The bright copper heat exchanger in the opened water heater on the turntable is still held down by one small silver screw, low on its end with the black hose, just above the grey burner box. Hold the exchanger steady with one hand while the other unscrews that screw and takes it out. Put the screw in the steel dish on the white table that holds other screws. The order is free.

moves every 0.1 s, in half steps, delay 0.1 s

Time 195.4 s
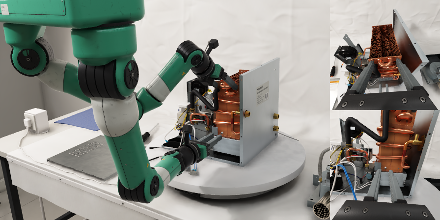C518 R538630567561500579579500439021e477617464 L548588571550558564579500439065e469587526

R519498521 L502498502502500498460
R528498532 L502498502502502500460
R530500534 L502498502500502500460
R526500530 L500498502500502500460
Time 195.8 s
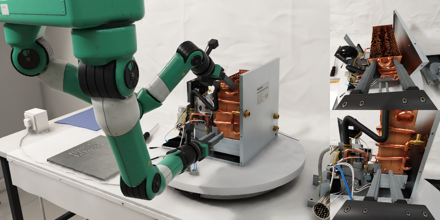C518 R540630570561500579579500439021e479616467 L548588571550557565579500439045e469587526

R521500523 L502498502500500500490
L502500502500500500490
R507502507 L502500502500500500490
L502500502
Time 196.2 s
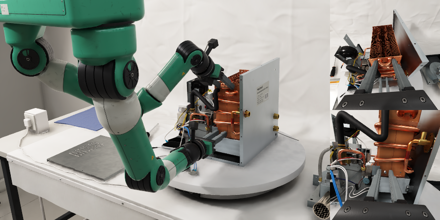C518 R543630574561500579579500439021e482614471 L547587571550558564579500439042e469587526

R507502507500502500500
hold
hold
hold
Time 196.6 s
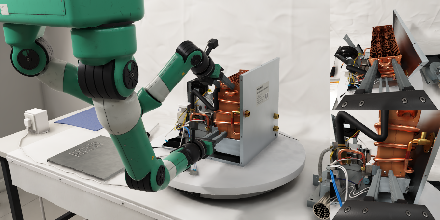C518 R543630574561499579579500439021e482614471 L547587571550557564579500438042e469587526

hold
R505500505498502500497
hold
R506500503500502500497
R506500503500502500497
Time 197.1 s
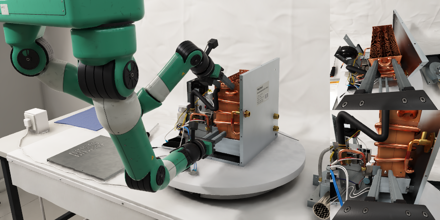C518 R543630574561500579579500439019e481614471 L547587571551558564579500438042e469587526

R506500501500502500497
R508500501500502500497
R508500501500502500497
R508500501500502500497
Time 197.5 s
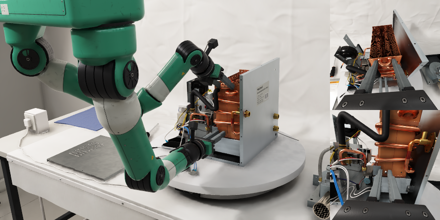C518 R543630574561500579579500439015e481614471 L547587571551558564579500438042e469587526

hold
R508500499500502500497
hold
R508500501500502500497
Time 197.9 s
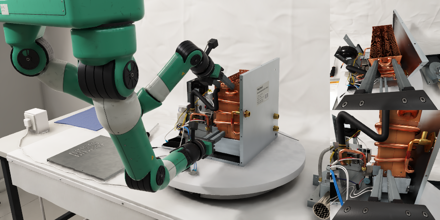C518 R543630574561500579579500439011e481614471 L547587571551558564579500438042e469587526

hold
R503498505500502500497
hold
hold
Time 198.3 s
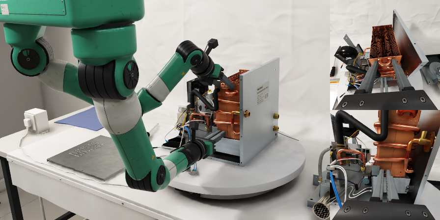C518 R544630574561500579579500439007e482614471 L547587571550558564579500438042e469587526

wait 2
R503498505
R505498507498500498500
R505498507497500495500
R507498509495500493500
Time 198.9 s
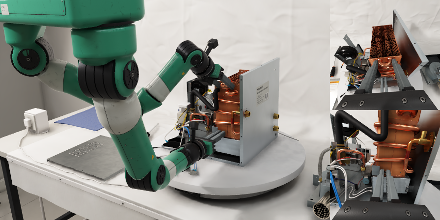C518 R544630574562500579579500438006e482614472 L547587571550558564579500438042e469587526

R507498509493500493500
R507498509493500491500
R505498507493500491500
R503498505491500489500
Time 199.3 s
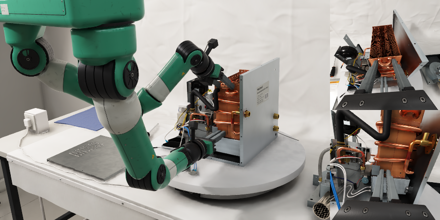C518 R544630574562500579579495438006e482613472 L547587571550558564579500438042e469587526

R502498502490500486500
R500498500490500486500
R497498495491500489500
R495498493493500491500
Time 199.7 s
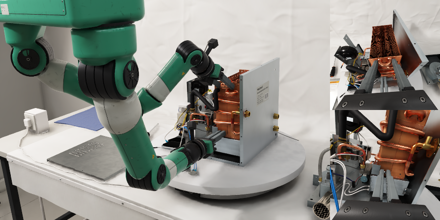C518 R544630574562500579578487439006e482613472 L547587571550558564579500438042e469587526

R491498489495500493500
R488498484
R485500480
R484500482502500502500
